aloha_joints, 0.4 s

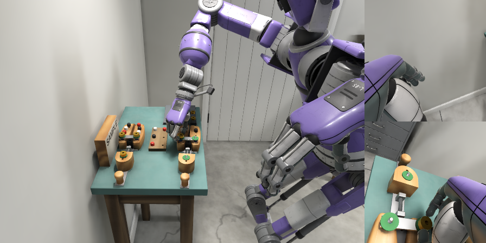R joints 144 31 -139 118 -124 16 -132, 453 -31 53, 0 0 -100, 47 88 0, 13, tips 18 27 107, 17 67 108, 7 44 74, -10 40 66. L joints 131 119 -54 128 102 -93 21, 269 441 332, 0 0 -100, -98 -18 0, 96, tips 15 12 123, 21 -106 124, 4 -106 125, -13 -107 122. Torso joints 367. Base. Camera 438 709 573, 1 -85 -52, -100 -1 0
[2.284, 2.081, -0.945, 2.239, 1.773, -1.627, 0.370, 1.00, 0.015, 0.012, 0.123, 0.021, -0.106, 0.124, 0.004, -0.106, 0.125, -0.013, -0.107, 0.122, 2.505, 0.539, -2.427, 2.057, -2.168, 0.283, -2.309, 0.14, 0.018, 0.027, 0.107, 0.017, 0.067, 0.108, 0.007, 0.044, 0.074, -0.010, 0.040, 0.066, 0.367, 0.000, 0.000, 0.000]

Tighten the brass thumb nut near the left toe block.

[2.275, 2.086, -0.946, 2.242, 1.773, -1.618, 0.368, 1.00, 0.015, 0.012, 0.123, 0.021, -0.106, 0.124, 0.004, -0.106, 0.125, -0.013, -0.107, 0.122, 2.466, 0.566, -2.383, 2.050, -2.112, 0.316, -2.381, 0.08, 0.018, 0.027, 0.107, 0.019, 0.059, 0.108, 0.007, 0.043, 0.073, -0.010, 0.040, 0.066, 0.369, 0.000, 0.000, 0.000]
